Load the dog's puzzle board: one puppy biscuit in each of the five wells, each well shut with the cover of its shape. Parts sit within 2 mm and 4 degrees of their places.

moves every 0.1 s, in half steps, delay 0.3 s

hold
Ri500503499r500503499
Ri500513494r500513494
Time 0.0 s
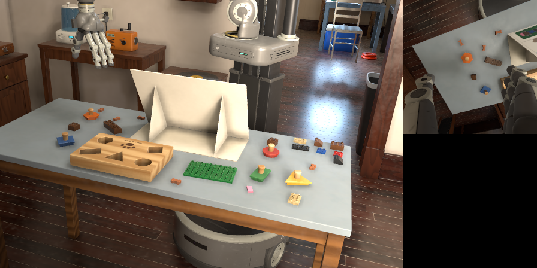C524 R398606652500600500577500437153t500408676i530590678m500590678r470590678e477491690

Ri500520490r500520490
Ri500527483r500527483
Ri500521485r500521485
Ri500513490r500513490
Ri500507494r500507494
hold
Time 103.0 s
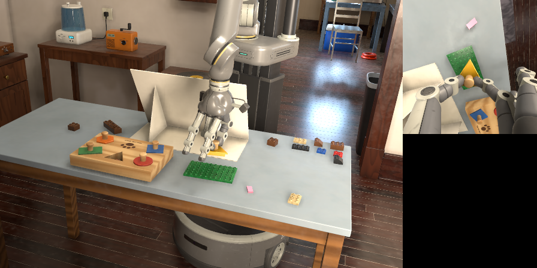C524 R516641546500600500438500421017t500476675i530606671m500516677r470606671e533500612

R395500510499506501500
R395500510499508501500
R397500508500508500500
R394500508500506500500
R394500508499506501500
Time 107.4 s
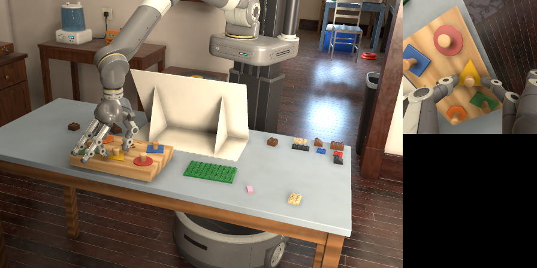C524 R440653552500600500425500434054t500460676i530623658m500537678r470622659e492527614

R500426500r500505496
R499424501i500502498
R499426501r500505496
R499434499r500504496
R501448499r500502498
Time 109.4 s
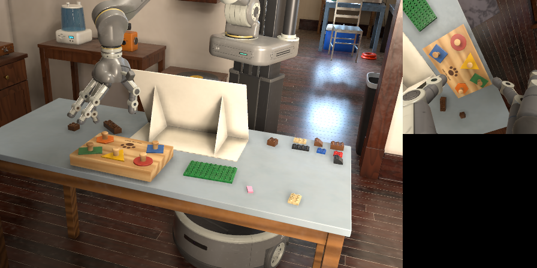C524 R440622552500600500425500434103t500436676i530625657m500562678r470625657e497509620

done
